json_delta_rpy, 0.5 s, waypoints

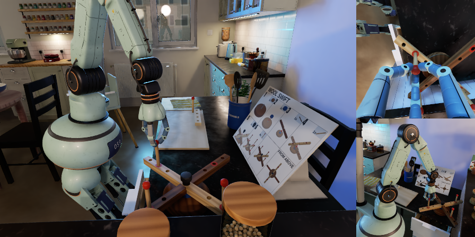R 296 -171 166, 4 -2 -100, 86 -50 5, 13, tips 0 -14 146, 13 7 146, -13 7 146. Base. Camera 462 -783 527, -12 91 -40, 99 12 -3

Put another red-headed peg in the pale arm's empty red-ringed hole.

{"arm": {"position": {"x": 1.2, "y": -0.8, "z": -20.3}, "grip": 0.00, "thumb": {"thumb_x": 0.0, "thumb_y": 19.0, "thumb_z": -11.3}, "index": {"index_x": -23.2, "index_y": -13.8, "index_z": -17.2}, "middle": {"middle_x": 24.4, "middle_y": -14.1, "middle_z": -17.6}}}
